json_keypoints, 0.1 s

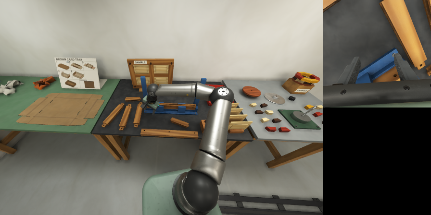R 563 143 88, 15 17 -97, 60 76 23, 63. Base. Head -9 47. Camera 12 138 705, 67 -11 -73, -16 -99 0
{"arm": {"points": [545.1, 122.3, 204.8, 538.1, 111.4, 78.4, 588.5, 175.1, 97.7]}, "base": [0.0, 0.0, 0.000], "head": [-0.159, 0.819]}

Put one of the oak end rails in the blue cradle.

{"arm": {"points": [554.3, 155.1, 209.6, 554.3, 133.0, 84.4, 595.8, 203.8, 99.8]}}
